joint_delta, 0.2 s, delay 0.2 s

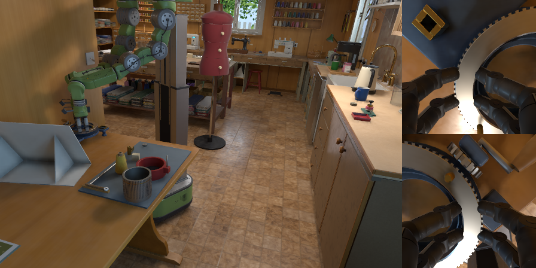R joints -20 14 25 47 32 -102 155, 531 -34 81, 0 0 -100, -23 -97 0, 15, tips 19 -14 146, 18 16 146, -18 16 146, -18 -14 146. L joints -11 14 43 19 26 -90 114, 565 104 80, 0 0 -100, -24 -97 0, 15, tips 19 13 146, 18 -18 144, -18 -18 146, -18 13 145. Torso joints 841. Base. Camera 1050 1572 706, -63 -67 -40, -74 67 5

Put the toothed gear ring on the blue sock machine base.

R500504493495495512495485t501534479i499454468m499455468r499544467 L501508487496497509496485t500468480i499541474m499547468r499458470 B500500500
